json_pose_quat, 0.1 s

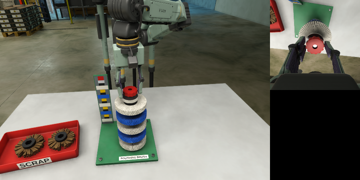R 656 -426 267, 0 0 -100, 41 91 0, 52. Base. Camera 1049 -675 563, -69 47 -54, 58 82 -3
{"arm": {"position": [0.656, -0.426, 0.267], "rotation": [0.001, 0.212, 0.977, 0.000], "gripper": 0.052}, "base": [0.000, 0.000, 0.000]}

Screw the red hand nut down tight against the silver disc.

{"arm": {"rotation": [0.001, -0.031, 1.000, 0.000]}}
